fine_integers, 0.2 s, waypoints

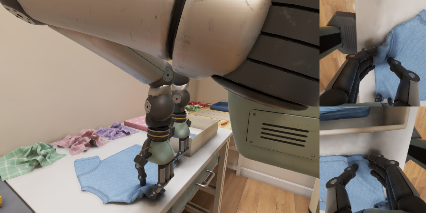R 359 -129 27, -1 -1 -100, -100 -1 1, 27, tips 0 -45 145, 23 0 147, 0 0 147, -23 -1 146. L 312 79 30, 0 0 -100, 100 1 0, 26, tips 0 45 145, 23 0 146, 0 1 146, -23 1 146. Base. Camera 66 456 352, 54 -82 -19, -83 -55 5
35861,-12904,2660,22238,-22044,24,2662,0,-4452,14486,2303,-49,14676,0,-20,14673,-2303,-54,14635,31184,7898,3012,-22108,-22235,-14,2636,0,4485,14493,2303,30,14621,0,79,14607,-2303,98,14581,0,0,0

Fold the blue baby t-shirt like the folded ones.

35814,-12917,3791,22234,-22036,27,2681,0,-4469,14488,2303,-63,14677,0,-22,14678,-2303,-27,14644,31138,7892,4252,-22110,-22218,5,2788,0,2685,14493,2303,-1970,14621,0,-1921,14607,-2303,-1902,14581,-2,-17,-1
